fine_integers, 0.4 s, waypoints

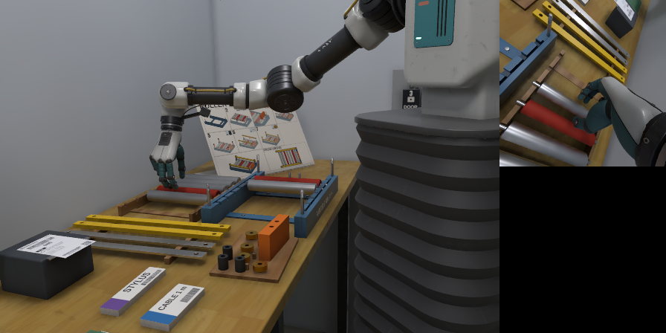R 396 -595 78, -21 -21 -95, 68 67 -30, 38, tips 15 21 124, 23 73 126, 6 73 126, -10 40 66, -22 39 60. Base. Camera 667 578 380, -38 -90 -22, -92 40 -4
39559,-59548,7835,-11586,-27640,4202,3753,1508,2063,12428,2344,7344,12578,598,7286,12565,-1008,4033,6617,-2169,3859,5966,0,0,0

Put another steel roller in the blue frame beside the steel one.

39625,-59627,3039,-11564,-27636,4206,3783,1520,2028,12501,2338,7327,12575,595,7280,12569,-1011,4041,6617,-2107,3935,5893,-7,8,1
